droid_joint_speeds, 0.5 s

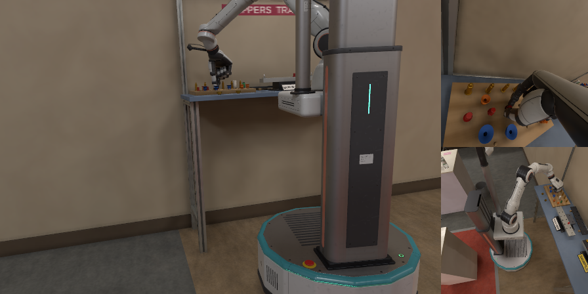R joints -51 33 87 -65 73 84, 570 415 894, 3 -2 -100, 86 -51 4, 0, tips 29 50 178, 30 77 176, 8 57 91, -14 53 83, -30 53 78. Torso joints 456. Base. Camera -1203 552 934, 97 -7 -21, -9 -100 -5

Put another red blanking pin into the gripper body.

[0.00, -0.03, -0.01, 0.00, 0.04, -0.05, 1.00, 0.006, 0.008, -0.003, 0.000, 0.000, 0.000, 0.000, 0.000, 0.000, 0.000, 0.000, 0.000, 0.000, 0.000, 0.000, 0.000, 0.000, 0.000, 0.000]
